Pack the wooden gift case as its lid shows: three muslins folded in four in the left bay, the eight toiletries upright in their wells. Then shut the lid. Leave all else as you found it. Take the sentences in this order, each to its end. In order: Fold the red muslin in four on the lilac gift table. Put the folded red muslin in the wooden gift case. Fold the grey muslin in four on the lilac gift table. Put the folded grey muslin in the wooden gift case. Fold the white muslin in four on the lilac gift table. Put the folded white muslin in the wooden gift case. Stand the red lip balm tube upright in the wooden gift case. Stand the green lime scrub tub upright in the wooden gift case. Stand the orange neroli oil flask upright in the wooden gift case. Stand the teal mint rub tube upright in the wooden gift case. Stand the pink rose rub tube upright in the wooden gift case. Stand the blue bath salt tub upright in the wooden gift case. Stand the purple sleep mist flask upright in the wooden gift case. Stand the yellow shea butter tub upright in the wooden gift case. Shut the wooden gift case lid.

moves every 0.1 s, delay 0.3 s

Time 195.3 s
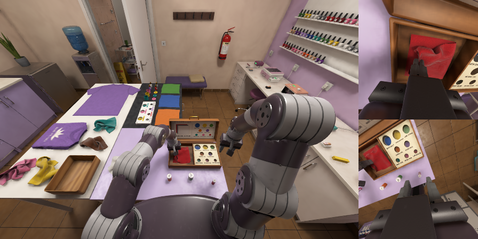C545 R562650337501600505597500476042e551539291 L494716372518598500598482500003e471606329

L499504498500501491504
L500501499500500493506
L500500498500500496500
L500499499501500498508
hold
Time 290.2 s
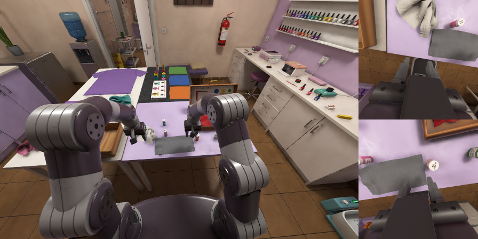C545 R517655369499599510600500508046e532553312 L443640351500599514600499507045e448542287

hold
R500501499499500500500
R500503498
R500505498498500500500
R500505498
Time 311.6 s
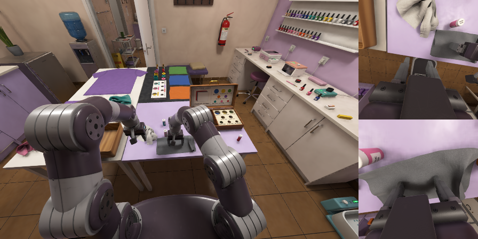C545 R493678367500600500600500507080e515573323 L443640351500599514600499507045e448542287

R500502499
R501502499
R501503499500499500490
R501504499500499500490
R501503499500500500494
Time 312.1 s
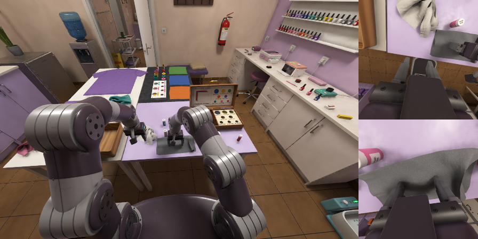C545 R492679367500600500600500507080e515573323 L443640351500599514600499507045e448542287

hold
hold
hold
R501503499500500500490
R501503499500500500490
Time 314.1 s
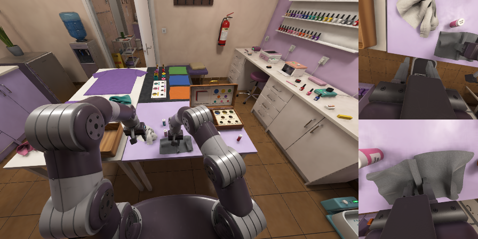C545 R492679367500600500600500508017e515573323 L443640351500599514600499507045e448542288

hold
R501503498
hold
R500503499500500500493
R500503498500500500493
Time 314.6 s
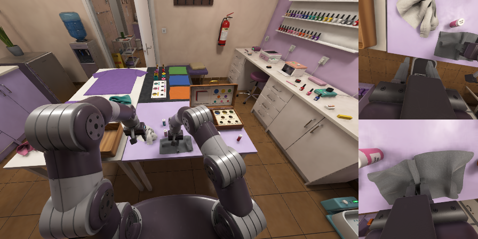C545 R492679367500600500600500508015e515573323 L443640351500599514600499507045e448542288

R501503498500500500494
R501503499500500500494
R501503498500500500494
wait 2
R501504499
hold
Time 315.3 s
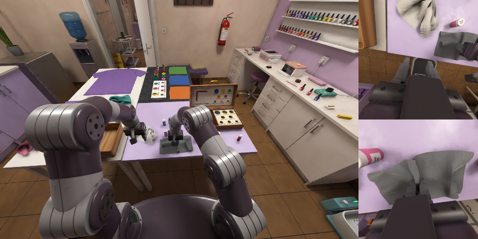C545 R492679367500600500600500508012e515573323 L443640351500599514600499507045e448542288

hold
R501501498
R501499498
R500494499
R500488499
R501485499
R501485499
R501485499499500500500
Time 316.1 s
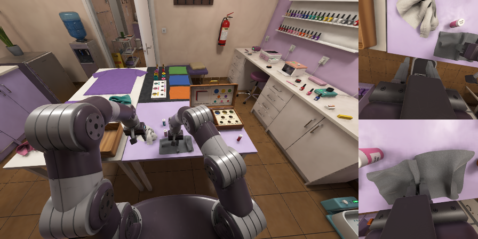C545 R492677367500600500600500508012e515571322 L443640351500599514600499507045e448542287

R500486499
R500485499
R500485499
R501486499
R501486499
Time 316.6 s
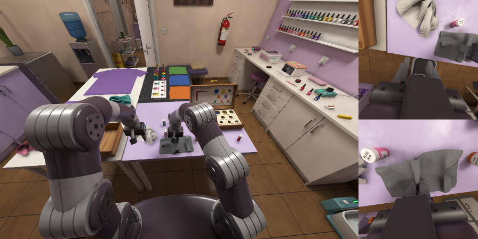C545 R492669367500600500600500508012e516567320 L443640351500599514600499507045e448542287

R501486499
R500487499
R500489499
R500493499
R501497499
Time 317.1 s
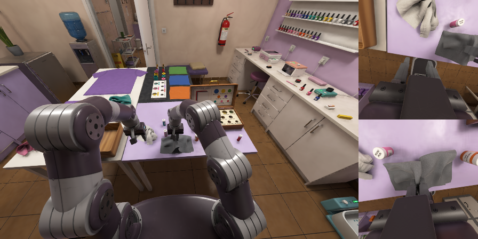C545 R492662367500600500600500508012e518563317 L443640351500599514600499507045e448542287

hold
hold
hold
R500497499 L501497499
R500492499e499494501 L501492499e500493501
R500485499e499486501 L500485499e500485501
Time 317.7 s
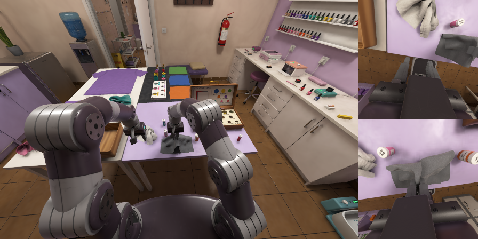C545 R492660366500600500600500508012e518562317 L444640351500599514600499507045e448542287

R501478499e500480501 L500478499e500480501
R501474499e500478499 L501473499e500478499
R501474499e500478500 L501474499e500478499
R501477499e500479501 L501477499e500479500
R500479499e499480501 L500479499e500480501
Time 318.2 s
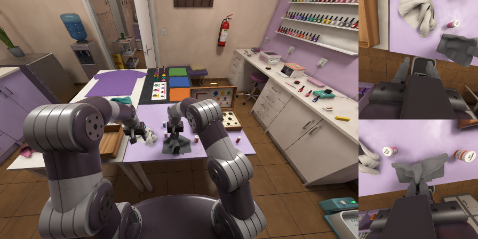C545 R492658367500600500600500508012e518562316 L444638351500599514600499507045e448542286

R500478499e500480501 L500478499e500480501
R501479499e500480501 L500479499e500480501
R501480499e500481501 L501481499e500480502
R501485499e499484503 L501485499e500482505
R500492500e499491503 L501492499e500489504
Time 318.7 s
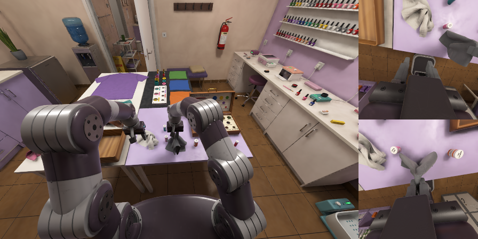C545 R492658366500600500600500508012e518561316 L443638351500599514600499507045e448542286

hold
hold
hold
hold
hold
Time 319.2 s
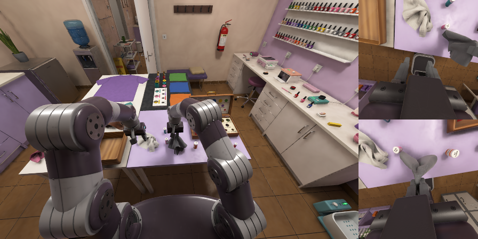C545 R492660367500600500600500508012e518563317 L444640351500599514600499507045e448542287

R501499499
hold
hold
hold
hold
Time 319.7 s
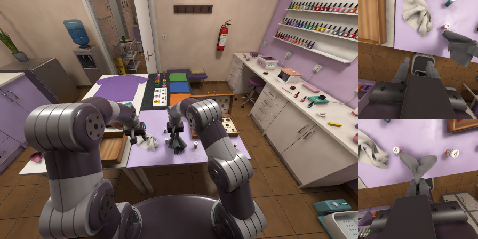C545 R492660367500600500600500508012e518562317 L444640351500599514600499507045e448542287

B502500500
B510498500
B522494500
B535491500
B545489500
B552487500
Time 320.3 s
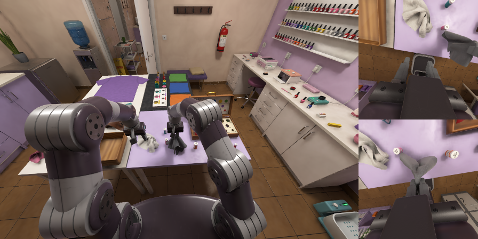C544 R493659368500600500600500508012e518563317 L444639352500599514600499507045e448542288

B555486500
B556487500
B553487500
B546488500
B537491500
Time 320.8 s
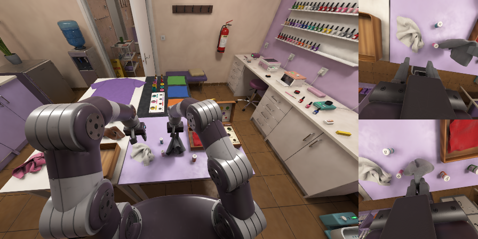C545 R492660367500600499600500508012e518563317 L443640351500599514600499507045e448542287

B526494500
B513497500
hold
hold
hold
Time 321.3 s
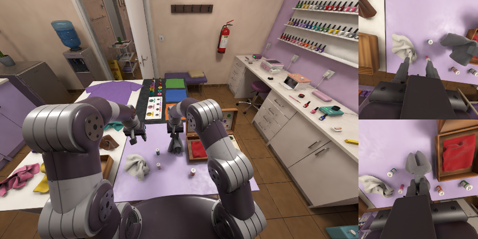C545 R492660365500600499600500508012e518562314 L443640350500599514600499507045e448542284

hold
hold
hold
hold
hold
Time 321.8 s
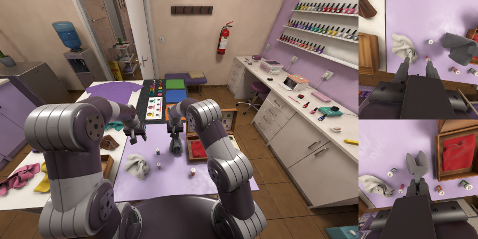C545 R492660367500600499600500508012e518563317 L444640351500599514600499507045e448542287

hold
hold
hold
hold
hold
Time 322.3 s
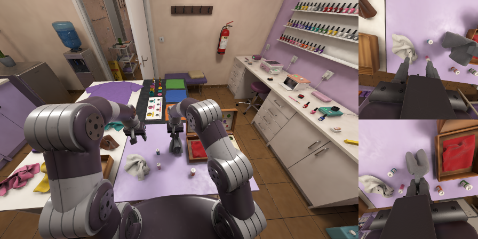C545 R492660367500600500600500508012e518562317 L444640351500599514600499507045e448542287

hold
hold
hold
hold
hold
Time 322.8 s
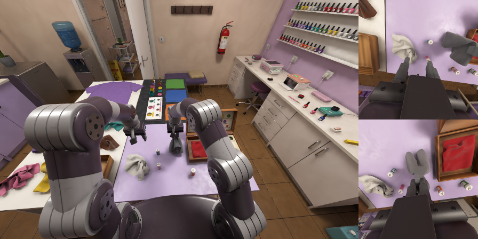C545 R492660367500600500600500508012e518562317 L444640351500599514600499507045e448542287

hold
hold
R501499499500501500500 L502499499501501500500
R501498498499503500500 L503500499502503499503
R501498498499506501500 L505500498504505498500
R501497498498507501500 L507500498506507497503
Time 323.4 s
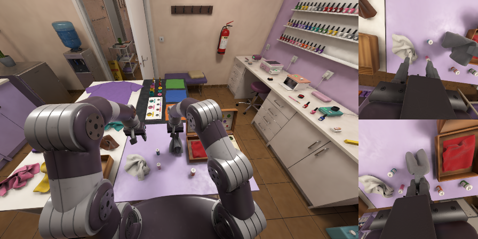C545 R492660367500600499600500507012e518562317 L444640351500599515600499506045e448542287

R501497497498508501500 L508501498506508497500
R501497497498509502500 L508501498506508497500
R501497497497509502500 L508501498507508497500
R501497498497509501500 L508500499507508497503
R501497498498509501500 L509501498506508497500
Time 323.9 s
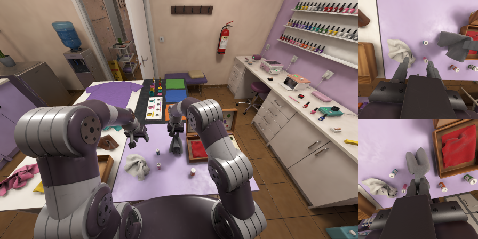C545 R493659366497600496600502493012e519562317 L447641351507597523600494493049e448541284

R501497498498508501500 L509501498507508496500
R501497497498508501500 L509501497507508496500
R501497497498509502500 L508500498507509497503
R501497497497509502500 L509500498506509497500
R501497498497509501500 L509500498506508497500
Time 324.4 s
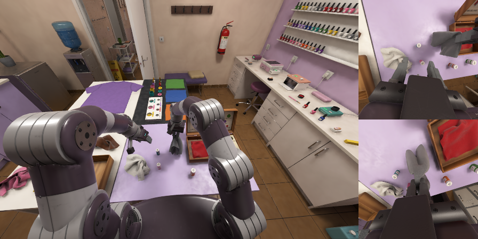C545 R493658365495600492597503477012e520562318 L452642350517593534597490477052e448541280

R500497498498509501500 L509501497507508497500e498503497
R500497497498509501500 L509501497507509496504e498501500
R501497497498509502500 L509500497507509496500e498502501
R501497498497508502500 L508500498507508497500e498503500
R501497498497508501500 L509500498506508497500e498503502
